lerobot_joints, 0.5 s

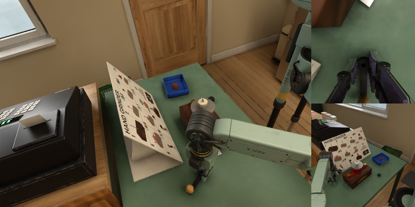R joints -53 99 82 101 79 96 108, 729 16 19, 0 -1 -100, -39 92 -1, 19. Torso joints 556. Base. Camera 915 273 672, -23 -69 -69, -87 46 -17
{"j1.pos": -53.1, "j2.pos": 99.3, "j3.pos": 81.5, "j4.pos": 100.6, "j5.pos": 79.1, "j6.pos": 96.2, "j7.pos": 108.5, "grip.pos": 16, "t1.pos": 555.8, "forward.pos": 0.0, "left.pos": 0.0, "turn_left.pos": 0.0}

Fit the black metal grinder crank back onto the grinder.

{"j1.pos": -52.8, "j2.pos": 101.4, "j3.pos": 79.3, "j4.pos": 99.5, "j5.pos": 76.7, "j6.pos": 98.1, "j7.pos": 108.4, "grip.pos": 1, "t1.pos": 556.0, "forward.pos": 0.0, "left.pos": 0.0, "turn_left.pos": 0.0}
